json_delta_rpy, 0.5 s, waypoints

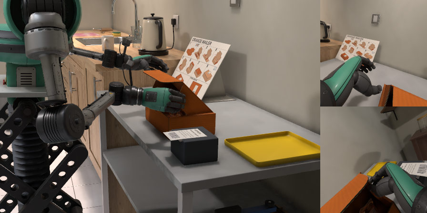R 467 -84 917, 91 30 -29, 36 -92 17, 0, tips 17 34 125, 22 49 125, 5 50 123, -12 54 121, -28 48 110. L 507 220 947, 70 -43 -57, -67 -66 -33, 56, tips 15 -12 125, 21 -82 126, 4 -83 125, -12 -83 122, -27 -86 110. Base. Camera -42 -1318 1249, 32 91 -26, 94 -33 0

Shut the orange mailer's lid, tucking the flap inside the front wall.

{"right": {"position": {"x": 0.2, "y": 0.5, "z": -2.9}, "rotation": {"roll": -0.4, "pitch": 0.8, "yaw": 0.5}, "thumb": {"thumb_x": -0.2, "thumb_y": 16.1, "thumb_z": -5.8}, "index": {"index_x": -2.3, "index_y": -10.4, "index_z": -4.0}, "middle": {"middle_x": -0.3, "middle_y": -0.2, "middle_z": 0.0}, "ring": {"ring_x": 0.0, "ring_y": -0.2, "ring_z": -0.1}}, "left": {"position": {"x": 13.5, "y": -9.6, "z": 44.2}, "rotation": {"roll": 8.4, "pitch": 15.1, "yaw": -9.4}, "grip": 0.84, "thumb": {"thumb_x": 0.0, "thumb_y": 12.9, "thumb_z": 0.0}, "index": {"index_x": 0.0, "index_y": -12.9, "index_z": 0.0}, "middle": {"middle_x": 0.0, "middle_y": -10.9, "middle_z": 0.0}, "ring": {"ring_x": 0.0, "ring_y": -12.0, "ring_z": 0.0}, "little": {"little_x": -0.2, "little_y": -7.9, "little_z": -2.0}}, "base": {"forward": -0.4, "left": 0.6, "turn_left": 0.0}}
